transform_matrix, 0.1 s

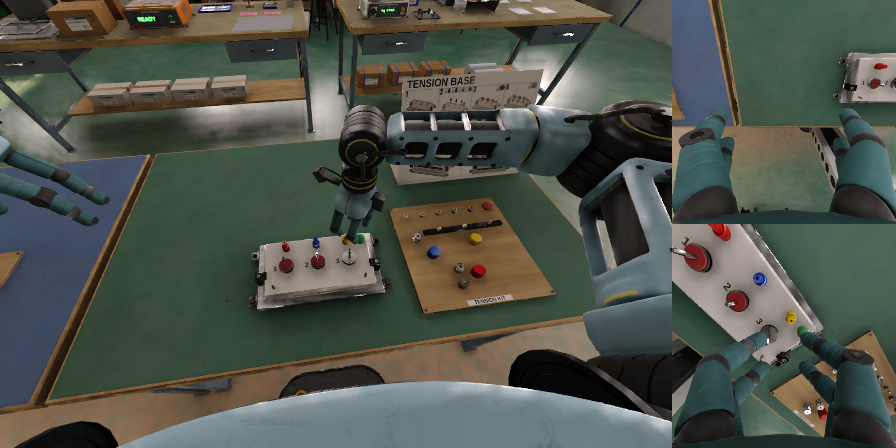R 418 -85 136, 0 1 -100, 79 -62 0, 34, tips 19 -25 131, 19 25 131, -19 25 131, -19 -25 131. L 378 361 311, 0 0 -100, 0 -100 0, 112, tips 19 66 131, 19 -66 131, -19 -66 131, -19 66 131. Base. Camera 126 -9 568, 57 -8 -82, -13 -99 0
right matrix: 0.617 0.787 0.003 0.418 0.787 -0.617 0.008 -0.085 0.009 -0.002 -1.000 0.136; gripper: 0.034; thumb: 0.019 -0.025 0.131; index: 0.019 0.025 0.131; middle: -0.019 0.025 0.131; ring: -0.019 -0.025 0.131
left matrix: 1.000 0.000 -0.002 0.378 0.000 -1.000 -0.001 0.361 -0.002 0.001 -1.000 0.311; gripper: 0.112; thumb: 0.019 0.066 0.131; index: 0.019 -0.066 0.131; middle: -0.019 -0.066 0.131; ring: -0.019 0.066 0.131
base: 0.000 0.000 0.000

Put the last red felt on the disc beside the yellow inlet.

right matrix: 0.744 0.668 -0.006 0.433 0.668 -0.744 0.001 -0.167 -0.004 -0.005 -1.000 0.124; gripper: 0.033; ring: -0.019 -0.025 0.130
left matrix: 1.000 0.000 -0.002 0.378 0.000 -1.000 0.001 0.362 -0.002 -0.001 -1.000 0.311
